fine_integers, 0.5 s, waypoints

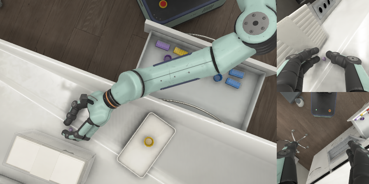R 532 19 499, 0 0 -100, 0 100 0, 152, tips 0 -92 177, 15 90 178, -15 90 178. L 791 604 262, 90 11 -43, -12 -88 -47, 19, tips 0 21 174, 15 -21 177, -15 -21 177. Camera 571 656 1218, -4 -7 -100, -91 41 1
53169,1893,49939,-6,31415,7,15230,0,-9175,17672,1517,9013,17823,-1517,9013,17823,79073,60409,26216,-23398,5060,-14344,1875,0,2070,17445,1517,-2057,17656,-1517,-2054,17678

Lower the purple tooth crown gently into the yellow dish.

53173,1864,49958,1,31413,10,15230,0,-9174,17672,1517,9012,17824,-1517,9012,17824,79070,60423,25447,-23382,5054,-14340,1694,0,2163,17702,1517,-2075,17832,-1517,-2062,17855
